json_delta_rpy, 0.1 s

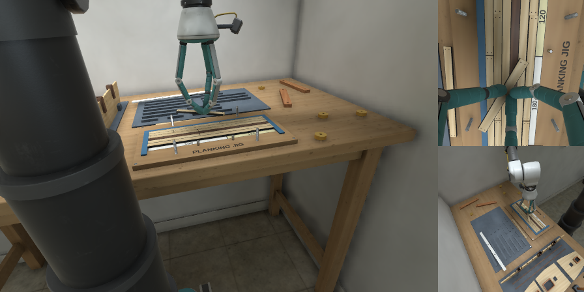R 254 -198 892, -2 3 -100, -88 48 3, 2, tips 0 -13 198, 4 3 199, -4 3 199. Base. Camera -242 -130 1070, 86 -17 -49, -23 -97 -6

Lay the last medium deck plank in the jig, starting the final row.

{"arm": {"position": {"x": -12.6, "y": -23.3, "z": -0.7}, "rotation": {"roll": -0.5, "pitch": -0.3, "yaw": 6.0}, "grip": 0.03}}
